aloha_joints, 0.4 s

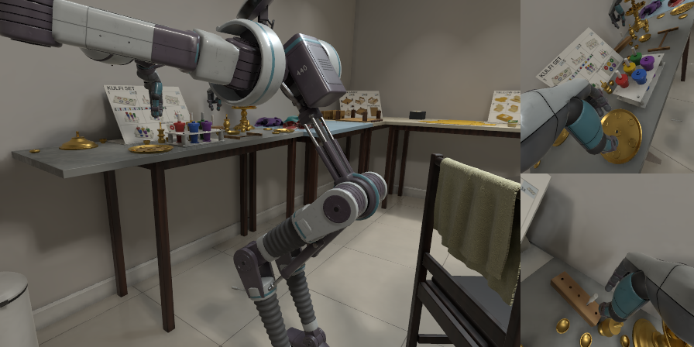R joints 137 62 -101 83 81 -57 26, 885 -470 968, 0 0 -100, 100 -1 0, 15, tips 21 34 153, 23 83 155, 9 54 93. L joints 148 68 -106 137 79 -57 38, 565 163 976, 0 0 -100, -80 60 0, 57, tips 21 -19 153, 34 -97 154, 9 -97 155. Torso joints 325. Base. Camera -550 932 1047, 60 -77 -24, -79 -61 0
[2.589, 1.194, -1.851, 2.399, 1.382, -1.000, 0.660, 0.48, 0.021, -0.019, 0.153, 0.034, -0.097, 0.154, 0.009, -0.097, 0.155, 2.392, 1.076, -1.771, 1.454, 1.410, -0.989, 0.457, 0.12, 0.021, 0.034, 0.153, 0.023, 0.083, 0.155, 0.009, 0.054, 0.093, 0.325, 0.000, 0.000, 0.000]

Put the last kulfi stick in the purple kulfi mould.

[2.586, 1.194, -1.853, 2.400, 1.378, -0.998, 0.662, 0.48, 0.021, -0.020, 0.153, 0.033, -0.098, 0.154, 0.009, -0.096, 0.155, 2.352, 1.053, -1.812, 1.452, 1.378, -0.919, 0.503, 0.08, 0.021, 0.039, 0.153, 0.023, 0.078, 0.155, 0.009, 0.055, 0.092, 0.326, 0.000, 0.000, 0.000]
